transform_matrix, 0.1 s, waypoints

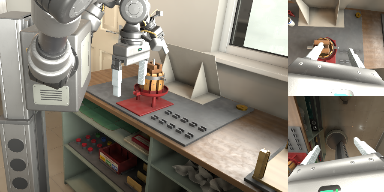R 300 -321 327, 0 0 -100, -57 -82 0, 110. L 444 232 316, 50 29 -82, 50 -87 0, 80. Base. Camera 281 -1055 598, 8 92 -38, 100 -5 8
right matrix: 0.822 -0.570 0.000 0.300 -0.570 -0.822 0.003 -0.321 -0.001 -0.003 -1.000 0.327; gripper: 0.110
left matrix: 0.710 0.497 0.499 0.444 0.404 -0.868 0.289 0.232 0.576 -0.003 -0.817 0.316; gripper: 0.080
base: 0.000 0.000 0.000

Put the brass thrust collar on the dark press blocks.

right matrix: 0.822 -0.569 0.006 0.299 -0.569 -0.822 -0.001 -0.321 0.005 -0.003 -1.000 0.328
left matrix: 0.710 0.497 0.499 0.444 0.404 -0.868 0.289 0.232 0.576 -0.004 -0.817 0.316
base: 0.000 0.000 -0.055
